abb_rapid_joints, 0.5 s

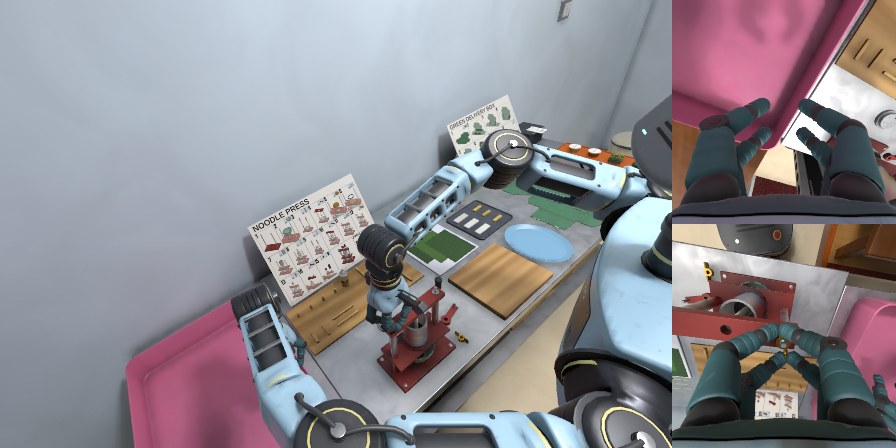R joints 112 -11 -107 71 -62 79 172, 417 129 225, -1 0 -100, 11 99 0, 0, tips 18 -11 129, 19 2 129, -19 10 130, -19 -3 129. L joints 104 47 -114 73 -77 80 -57, 566 329 174, 0 0 -100, 18 -98 0, 28, tips 18 22 131, 19 -22 131, -19 -23 131, -19 23 131. Torso joints 693. Base. Camera 160 458 832, 59 -53 -61, -75 -64 -17
T_ROB_R: MoveAbsJ [112.5,-10.9,-106.7,71.4,-61.6,78.6,172.2], vmax, fine, tool0;
T_ROB_R: g_MoveTo 0.0;
T_ROB_R: Set_thumb [18.3,-11.1,129.3];
T_ROB_R: Set_index [18.6,2.0,128.8];
T_ROB_R: Set_middle [-18.6,9.7,129.6];
T_ROB_R: Set_ring [-18.6,-3.3,129.4];
T_ROB_L: MoveAbsJ [104.4,47.0,-113.8,72.8,-76.8,80.2,-57.2], vmax, fine, tool0;
T_ROB_L: g_MoveTo 28.3;
T_ROB_L: Set_thumb [18.3,22.4,130.8];
T_ROB_L: Set_index [18.6,-22.1,131.0];
T_ROB_L: Set_middle [-18.6,-22.6,130.8];
T_ROB_L: Set_ring [-18.6,22.5,130.9];
Set_torso [693.0];
Set_base [0.0,0.0,0.0];

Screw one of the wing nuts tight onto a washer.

T_ROB_R: MoveAbsJ [127.8,-17.3,-124.6,71.6,-36.2,67.1,172.9], vmax, fine, tool0;
T_ROB_R: g_MoveTo 3.8;
T_ROB_R: Set_thumb [18.3,-15.1,129.5];
T_ROB_R: Set_index [18.6,6.7,129.1];
T_ROB_R: Set_middle [-18.6,14.3,129.8];
T_ROB_R: Set_ring [-18.6,-7.4,129.7];
T_ROB_L: MoveAbsJ [104.4,46.9,-113.8,72.7,-76.7,80.3,-57.2], vmax, fine, tool0;
T_ROB_L: g_MoveTo 28.5;
T_ROB_L: Set_thumb [18.3,21.9,130.8];
T_ROB_L: Set_index [18.6,-22.0,130.9];
T_ROB_L: Set_middle [-18.6,-22.4,130.8];
T_ROB_L: Set_ring [-18.6,23.0,130.9];
Set_torso [692.1];
Set_base [-0.1,0.1,0.0];
